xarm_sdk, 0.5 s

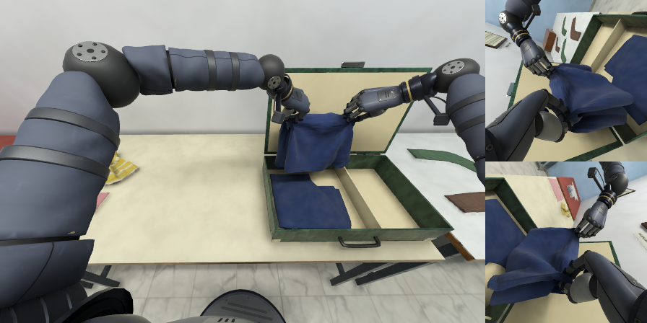R 689 -276 317, 49 14 -86, -15 99 7, 0, tips 17 43 122, 21 58 126, 4 57 125, -13 54 123, -27 53 109. L 648 -60 318, 49 10 -87, -21 98 0, 0, tips 16 -43 122, 22 -57 125, 4 -59 126, -13 -51 121, -28 -54 109. Base. Head 10 45. Camera 131 14 614, 70 12 -71, 17 -99 0
right.set_servo_cartesian([689.2, -276.1, 317.3, 175.1, 29.9, -174.0])
right.set_gripper_position(0)
right.move_thumb(17.3, 43.2, 122.3)
right.move_index(20.8, 58.4, 125.7)
right.move_middle(4.2, 56.7, 124.7)
right.move_ring(-12.6, 53.6, 122.6)
right.move_little(-27.4, 53.4, 109.3)
left.set_servo_cartesian([648.3, -60.3, 317.9, -179.7, 30.0, -167.6])
left.set_gripper_position(3)
left.move_thumb(16.5, -42.7, 122.4)
left.move_index(21.9, -57.4, 125.5)
left.move_middle(3.9, -58.7, 125.6)
left.move_ring(-12.8, -51.4, 121.4)
left.move_little(-27.9, -53.9, 109.2)
base.move(0.0, 0.0, 0.0)
head.move(9.9, 45.0)

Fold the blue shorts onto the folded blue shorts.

right.set_servo_cartesian([693.8, -272.8, 302.8, 175.1, 30.0, -174.2])
right.set_gripper_position(5)
right.move_thumb(18.3, 61.4, 113.9)
right.move_index(20.5, 43.5, 119.8)
right.move_middle(4.5, 50.7, 121.9)
right.move_ring(-12.3, 52.2, 121.6)
right.move_little(-27.4, 53.3, 109.3)
left.set_servo_cartesian([653.4, -54.9, 302.1, -179.9, 30.0, -167.5])
left.set_gripper_position(0)
left.move_thumb(17.9, -61.3, 114.0)
left.move_index(20.0, -43.5, 120.2)
left.move_middle(4.5, -51.1, 122.0)
left.move_ring(-12.8, -51.2, 121.3)
left.move_little(-27.9, -53.8, 109.2)
